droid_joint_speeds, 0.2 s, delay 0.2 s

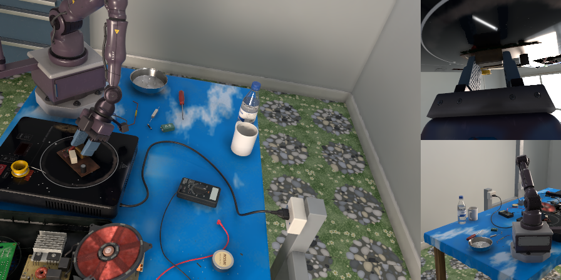R joints -11 43 -20 120 -59 25 -42, 346 -144 819, 5 -57 -82, 100 9 0, 40. Camera 1134 -547 1644, -48 59 -65, 67 73 17

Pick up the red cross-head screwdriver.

[0.03, -0.08, 0.03, 0.01, 0.04, 0.06, -0.08, 0.40]
